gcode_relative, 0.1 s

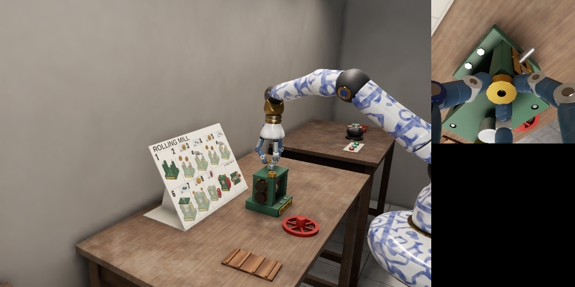R 620 -103 961, -3 5 -100, -98 -21 2, 22, tips 0 -22 146, 16 10 145, -14 9 146. Base. Camera 100 1064 1402, 53 -80 -28, -83 -56 1

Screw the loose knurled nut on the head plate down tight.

G91 G1 X0.1 Y1.2 Z0.9 A0.0 B0.0 C0.0 S6.9
M100 (thumb) 0.0 -4.2 2.4
M100 (index) 4.4 1.3 2.1
M100 (middle) -3.0 3.0 2.9
